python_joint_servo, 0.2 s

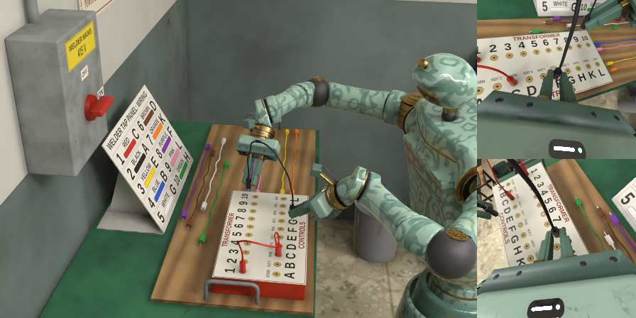R joints 107 38 -83 92 116 -60 4, 643 -63 139, 32 65 -69, 89 -45 0, 14. L joints 117 53 -96 131 73 -59 69, 547 97 138, 61 -50 -62, -63 -78 0, 14. Torso joints 182. Base. Camera 850 1364 993, -11 -87 -48, -99 12 1
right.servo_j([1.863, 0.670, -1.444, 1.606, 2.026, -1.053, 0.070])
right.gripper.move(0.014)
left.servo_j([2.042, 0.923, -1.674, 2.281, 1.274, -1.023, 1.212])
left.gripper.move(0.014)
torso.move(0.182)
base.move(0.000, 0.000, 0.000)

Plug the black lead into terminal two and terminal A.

right.servo_j([1.861, 0.675, -1.443, 1.609, 2.027, -1.052, 0.067])
right.gripper.move(0.000)
left.servo_j([2.044, 0.918, -1.674, 2.281, 1.274, -1.029, 1.219])
left.gripper.move(0.000)
base.move(0.006, 0.046, 0.046)
